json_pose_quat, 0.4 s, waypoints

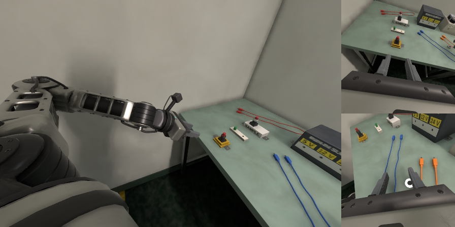R 444 -298 863, 64 52 -57, 63 -78 0, 54. L 412 183 961, 71 -41 -57, -50 -86 0, 40. Base. Camera 109 54 1263, 65 50 -58, 61 -79 0
{"right": {"position": [0.444, -0.298, 0.863], "rotation": [0.156, -0.835, -0.296, -0.437], "gripper": 0.054}, "left": {"position": [0.412, 0.183, 0.961], "rotation": [0.121, 0.855, -0.230, 0.448], "gripper": 0.040}, "base": [0.000, 0.000, 0.000]}

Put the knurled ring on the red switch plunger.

{"right": {"position": [0.430, -0.341, 0.848], "rotation": [0.150, -0.840, -0.289, -0.434]}, "base": [0.001, 0.000, 0.000]}
